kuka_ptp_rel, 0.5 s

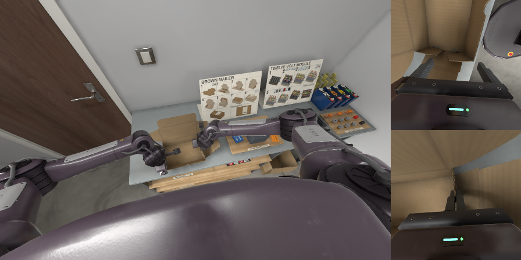R joints 55 35 -98 91 -41 -43 127, 466 -119 38, 36 1 -93, 2 -100 0, 3. L joints 53 37 -89 108 -70 -47 65, 377 104 101, 23 1 -97, -97 -5 -23, 110. Torso joints 883. Base. Head -12 58. Camera 122 -14 779, 52 -11 -85, -21 -98 0

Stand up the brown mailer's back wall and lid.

R: PTP_REL {A1 0.10, A2 0.12, A3 0.15, A4 0.30, A5 -0.35, A6 -0.08, A7 0.21}
R: GRIP(3.3)
L: PTP_REL {A1 0.00, A2 -1.41, A3 -2.71, A4 -4.32, A5 5.45, A6 0.38, A7 -3.13}
SET_torso({t1 -1.7})
